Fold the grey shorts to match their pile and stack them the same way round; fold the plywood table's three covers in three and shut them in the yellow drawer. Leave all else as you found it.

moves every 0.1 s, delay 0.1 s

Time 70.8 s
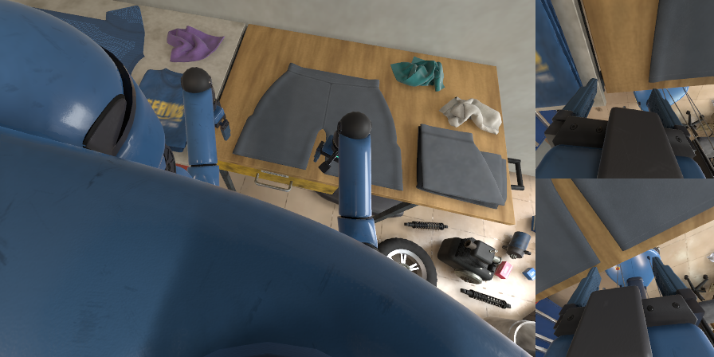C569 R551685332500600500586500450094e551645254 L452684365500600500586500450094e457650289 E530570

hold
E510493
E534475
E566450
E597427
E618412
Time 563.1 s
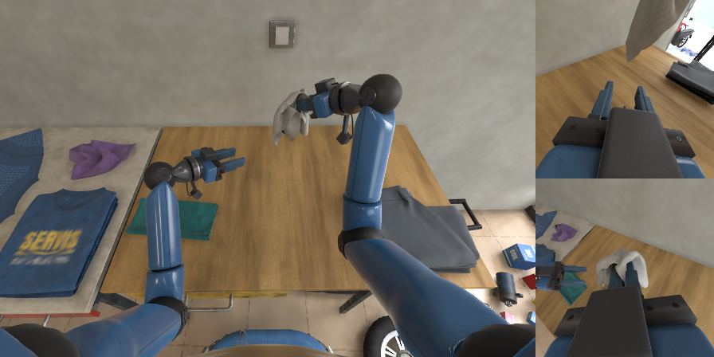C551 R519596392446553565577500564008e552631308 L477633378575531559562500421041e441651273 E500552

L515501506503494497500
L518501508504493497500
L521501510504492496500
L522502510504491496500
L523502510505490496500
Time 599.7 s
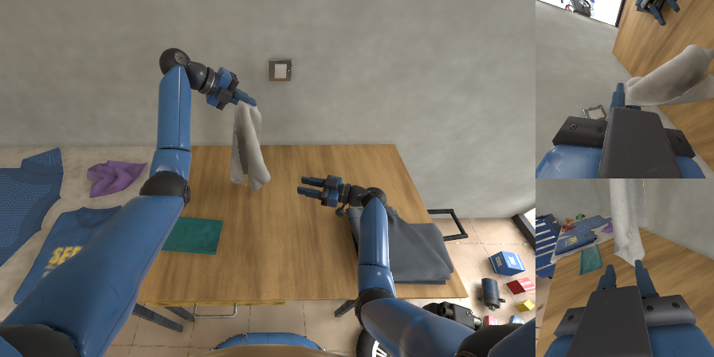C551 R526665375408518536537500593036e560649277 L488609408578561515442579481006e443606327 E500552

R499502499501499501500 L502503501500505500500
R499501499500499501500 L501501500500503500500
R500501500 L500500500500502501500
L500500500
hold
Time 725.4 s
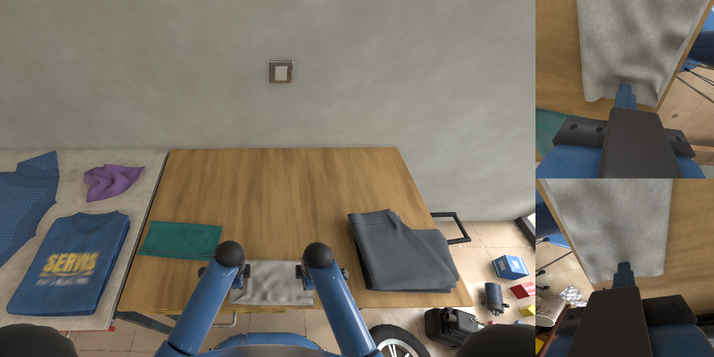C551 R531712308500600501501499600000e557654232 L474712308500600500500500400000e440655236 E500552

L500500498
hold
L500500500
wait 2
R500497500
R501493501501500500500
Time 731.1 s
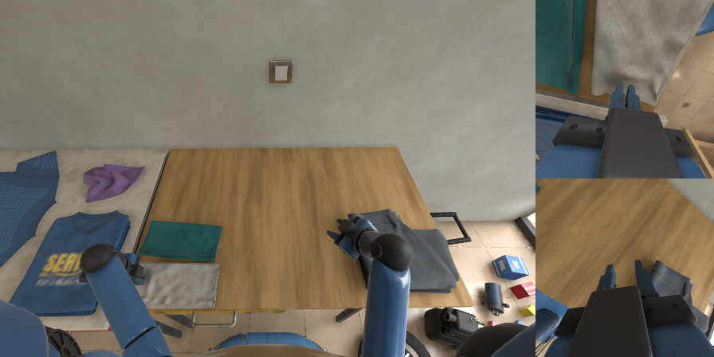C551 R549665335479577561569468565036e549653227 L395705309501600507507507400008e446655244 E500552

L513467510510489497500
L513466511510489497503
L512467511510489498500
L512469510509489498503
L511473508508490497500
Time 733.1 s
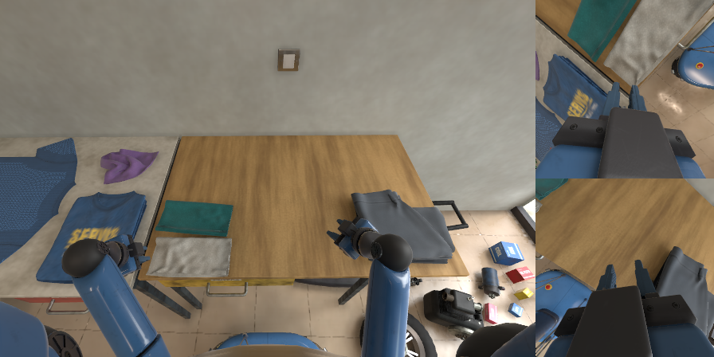C551 R549665335478576561569468565036e550653231 L407675318501593537542534416020e451655242 E500552

B455516499
L500500501 B462513500
B471510500
B482507500
hold
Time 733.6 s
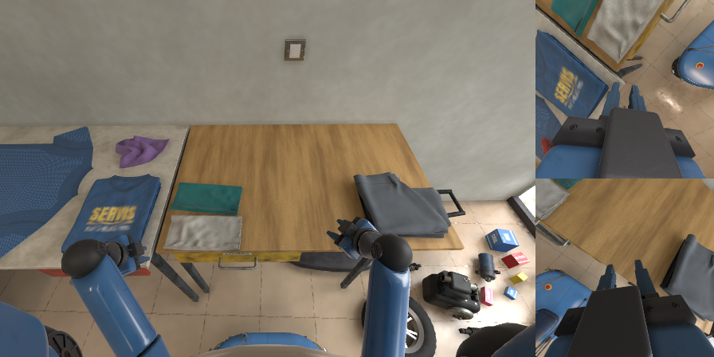C551 R549665335479576561569467565036e550653229 L407675319501593538542534416020e451655240 E500552

R502502505 B500502500
B501505500
B500509500
B500513500
B499517500
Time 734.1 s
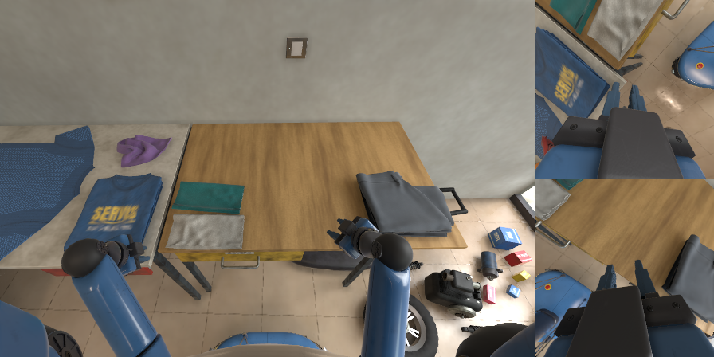C551 R549665334478576561569468565036e548653227 L406675318500593537542534416020e449655238 E500552

B499520500
B500523500
B501526500
B501529500
B500533500
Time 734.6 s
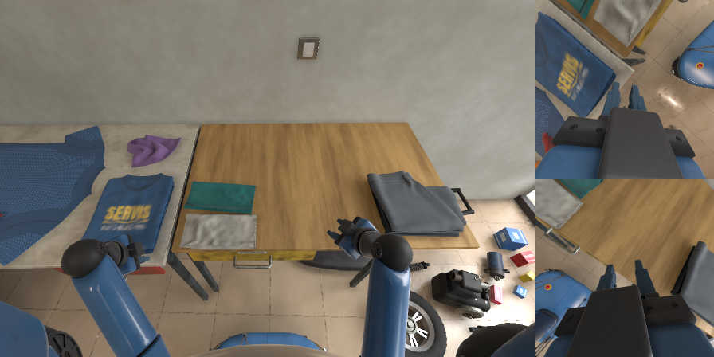C551 R549665335478576561569468565036e550653227 L406675318500593537542534416020e451655238 E500552

B500536500
B500538500
B500541500
B499544500
B500546500
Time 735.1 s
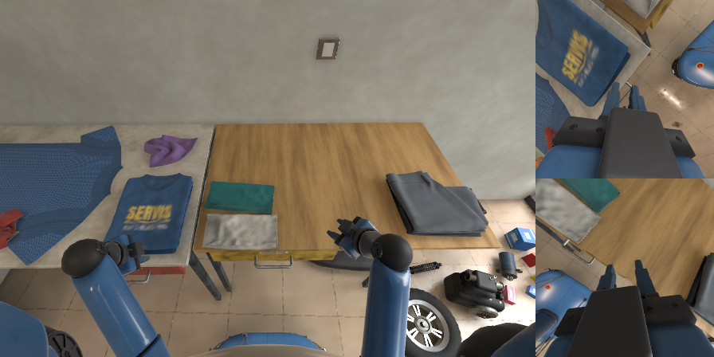C551 R549665335478576561569468565036e551653228 L406675318500593537542534416020e452655239 E500552

B500548501
B500550501
B500552500
B500553500
B500555500
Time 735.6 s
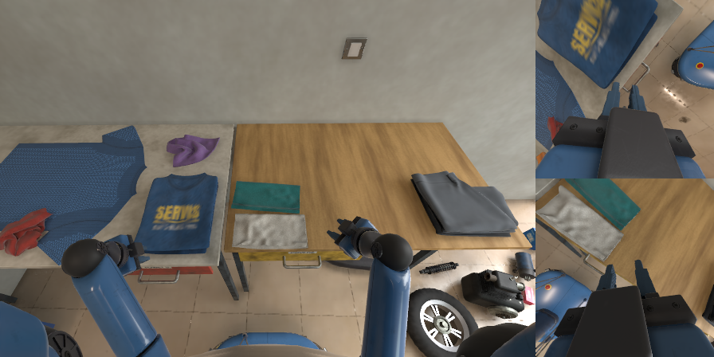C551 R549665335478576561569468565036e549653227 L407675318500593537542534416020e450655239 E500552

B500557500
B500558500
B500559500
B500559500
B500559500
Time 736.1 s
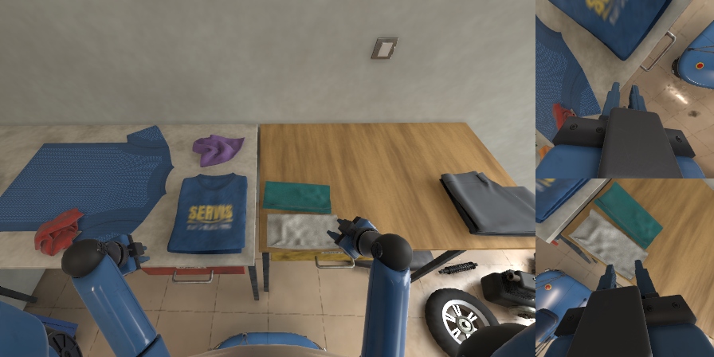C551 R549665335478576561569468565036e549653227 L407675318501593537542534416020e450655239 E500552

B500560500
B500561500
B500560500
B500559500
B500559500
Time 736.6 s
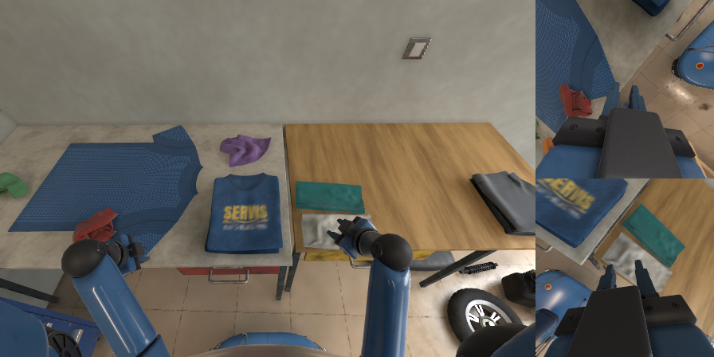C551 R549665335478576561569468565036e549653227 L407675318501593537542534416020e450655239 E500552

B500558500
B500557500
B500556501
B500555501
B500553500
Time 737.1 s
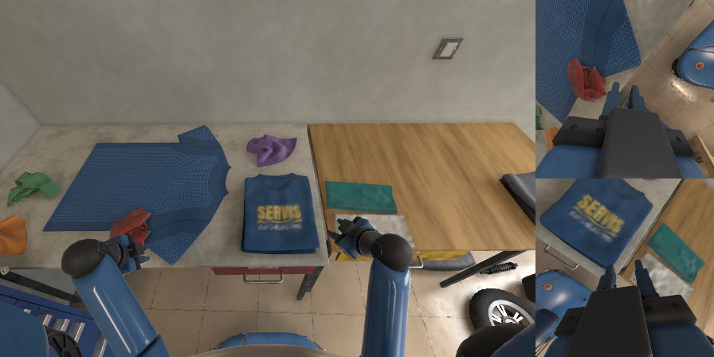C551 R549665335478576561569468565036e552653227 L407675318500593537542534416020e453655239 E500552

B500552500
B500550500
B500548500
B500546500
B500543500
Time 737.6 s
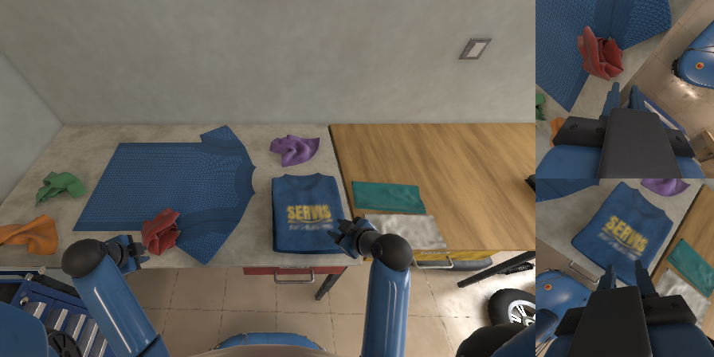C551 R549665335478576561569468565036e549653227 L407675318501593537542534416020e450655239 E500552

B500540500
B500538500
B500535500
B500532500
B500529500
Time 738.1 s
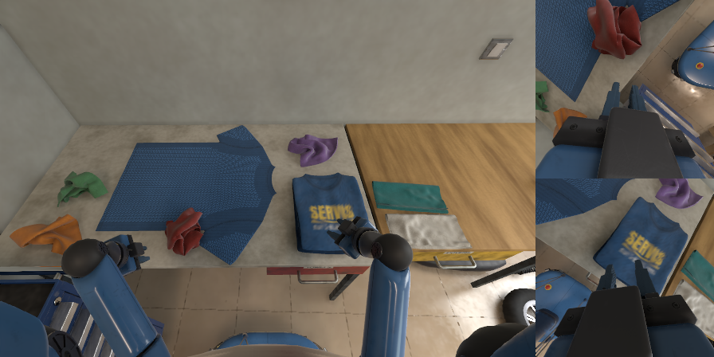C551 R549665335478576561569468565036e551653227 L407675318501593537542534416020e452655239 E500552

B500526500
B500522500
B500519500
B500516500
B500512500
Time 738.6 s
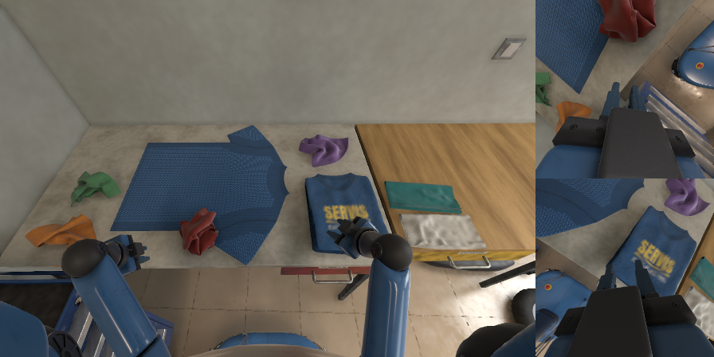C551 R549665335478576561569468565036e549653227 L407675318501593537542534416020e450655239 E500552

B500508500
B500505500
hold
hold
L501499500500500500503
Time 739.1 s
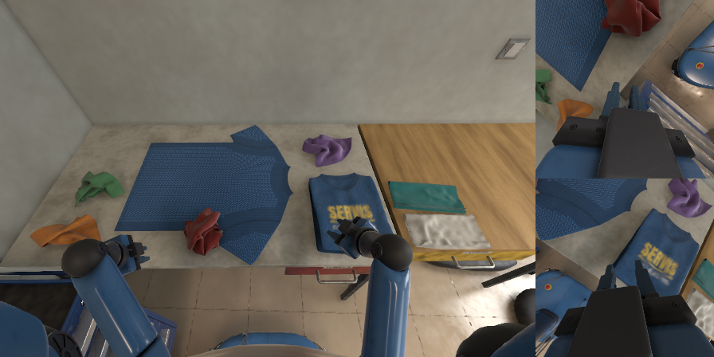C551 R549665335478576561569468565036e549653227 L407675318501593537542534416020e450655239 E500552

L502500501500499500500
L502500502500497499507
L505500504499495498500
L508499507499493498503
L510499509499491497500
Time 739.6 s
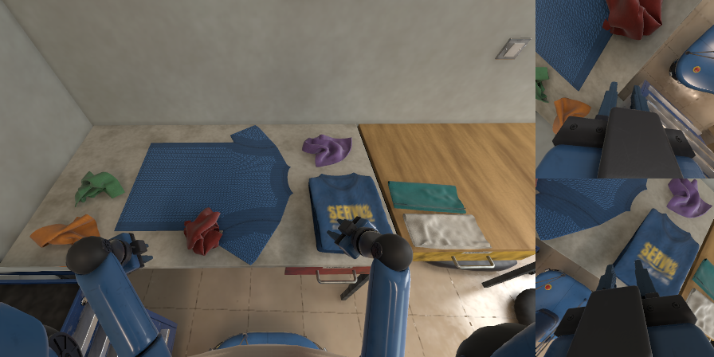C551 R549665335478576561569468565036e549653227 L409675320500593536549532419030e450655239 E500552

L512499510499490496503
L515500511499488496500
L516500512499486495504
L517499514499485495500
L518499515498485495503
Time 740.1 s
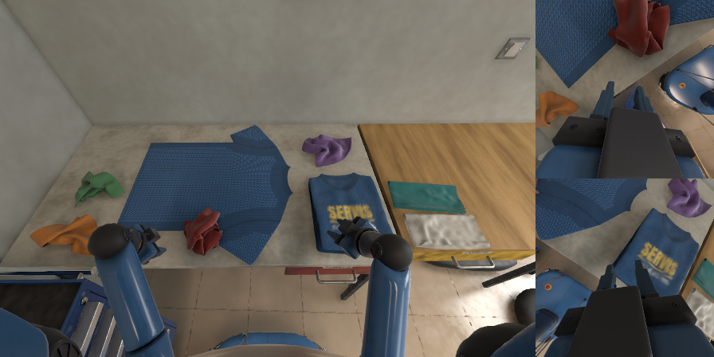C551 R549665335478576561569468565036e549653227 L416675326499594534568526431037e447655240 E500552

L519499515498484494500
L519499516499483494503
L519499516498483494500
L519499515498483494503
L519499515499484494500
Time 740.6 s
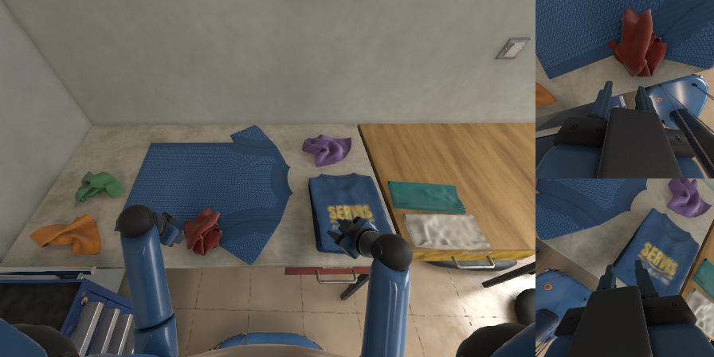C551 R549665335478576561569468565036e549653227 L427674334498595530588516456046e444655247 E500552

L518498515499485494504
L517499514498485494500
L516499513498486495503
L515499512499487496500
L513499510499489496504
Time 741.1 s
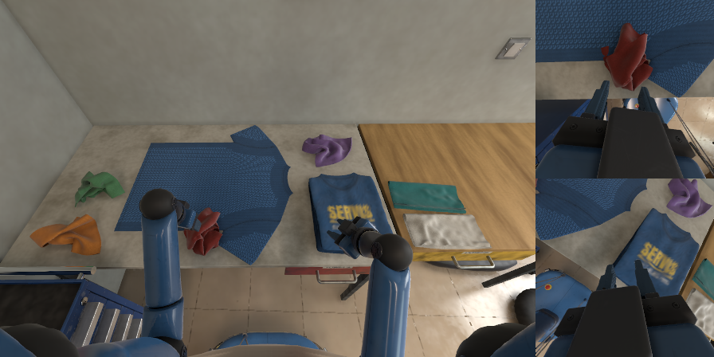C551 R549665335478576561569468565036e549653227 L436674342499596527598506483053e444655255 E500552

L510499509499491496500
L509499507499492497503
L506500505500495498500
L503500503500497499500
hold
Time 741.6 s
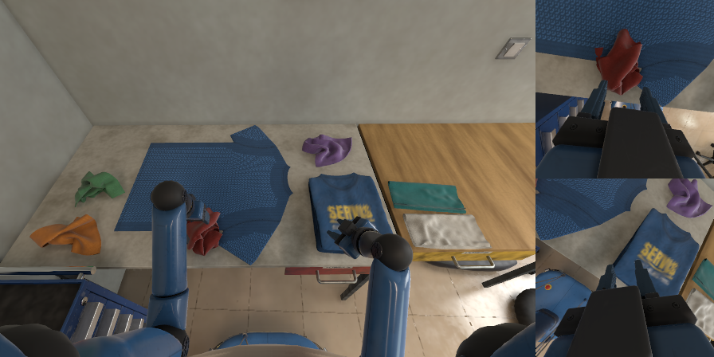C551 R549665335478576561569468565036e549653227 L441674347500597526600500499060e444654261 E500552

L501499500
hold
hold
L499501500500501500500
L499503501500503500497
L499505502499506500500
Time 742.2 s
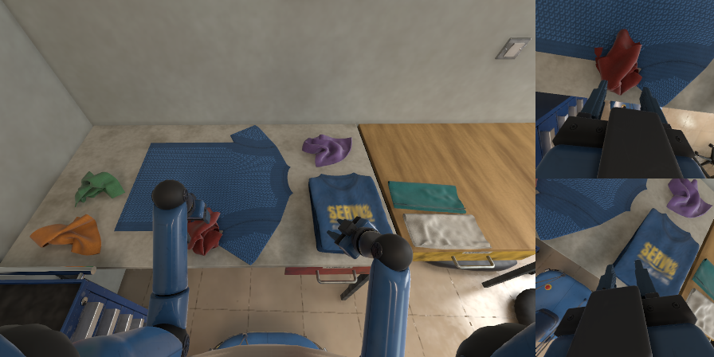C551 R549665335478576561569468565036e549653227 L441674347500597526600500498060e444654261 E500552

L498507503498508501500
L498509504498510501500
L498510505498512501500
L497511506498514501500
L497513506497514501500
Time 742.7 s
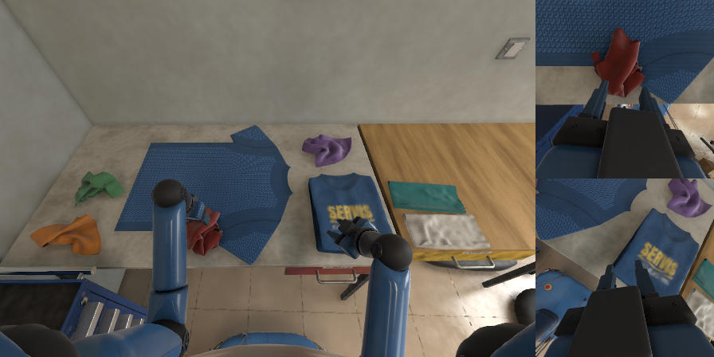C551 R549665335478576561569468565036e549653227 L440679349504598522598501478057e443653264 E500552

L498514505497514501500
L498514505498514501497
L497514505498513501500
L498514505498512501496
L499513505498511500500
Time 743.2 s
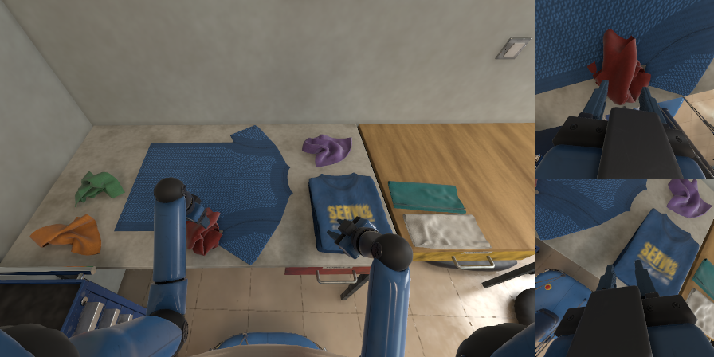C551 R549665335478576561569468565036e549653227 L439687352507599515588501453057e442653268 E500552

L499513505498509500500
L499512504499506501500
L500511502499504501500
L500510501
L500510502
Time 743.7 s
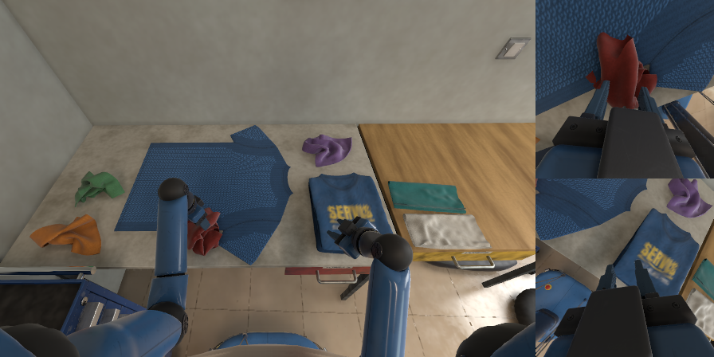C551 R549665335478576561569468565036e549653227 L438694354508599511581500442053e442652270 E500552

L501510501
L501510501
L501511501
L501510501
L501509501
